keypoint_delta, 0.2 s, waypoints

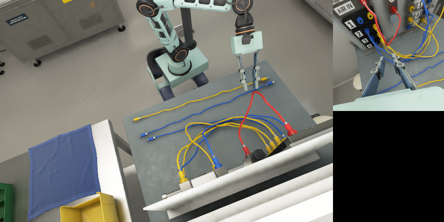R 190 707 440, 8 69 -71, -99 1 -11, 25. Camera 934, -17 88 44, 98 19 0

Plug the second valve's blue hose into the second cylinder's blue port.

R462503501473507499472506513
